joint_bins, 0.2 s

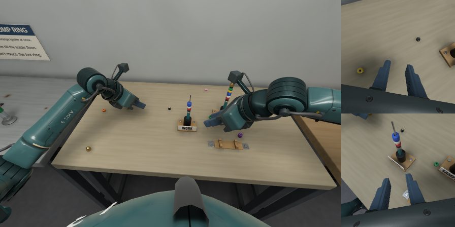R joints 87 55 -93 125 -109 50 24, 440 -92 121, 37 50 -78, 79 -61 -1, 30. L joints 36 36 -30 106 -127 77 -1, 544 172 78, 49 -39 -78, -62 -78 0, 30. Torso joints 403. Base. Head 5 45. Camera 110 7 473, 70 6 -71, 9 -100 0

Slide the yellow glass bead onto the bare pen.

128 128 128 128 128 128 128 70 119 135 138 117 125 119 124 69 128 128 128 128 128 128
